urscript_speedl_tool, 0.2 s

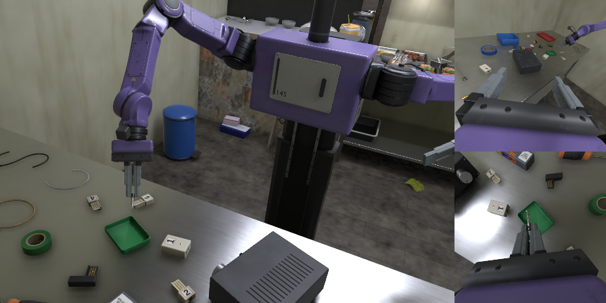R -187 542 706, 8 81 -57, -99 -2 -17, 8. L 487 386 632, -91 30 -29, -31 -3 95, 94. Base. Camera 645, 4 51 86, 100 -7 0

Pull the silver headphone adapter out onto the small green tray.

speedl(in_tool([-0.009, 0.029, -0.006, 0.00, 0.01, 0.06]), a=5) # right
rq_move(255) # right
speedl(in_tool([0.000, 0.000, 0.000, 0.00, 0.00, 0.00]), a=5) # left
rq_move(0) # left
set_base([0.000, 0.000, 0.00])
